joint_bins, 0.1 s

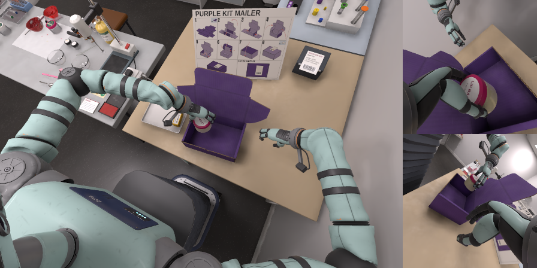R joints 44 71 -47 91 137 -72 -48, 463 -289 955, 1 9 -100, 16 98 9, 36, tips 13 15 105, 18 64 105, 4 64 105. L joints 76 40 -80 102 84 -50 26, 442 -22 950, 0 0 -100, -37 93 0, 67, tips 13 0 105, 18 -79 106, 3 -78 106. Torso joints 307. Base. Camera 223 -221 1623, 24 25 -94, 43 -89 -13

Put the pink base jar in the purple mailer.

128 128 128 128 128 128 128 114 128 128 128 128 128 128 128 128 128 128 127 128 127 128 128 127 164 128 128 128 128 128 128 128 128 128 128 128 128 128
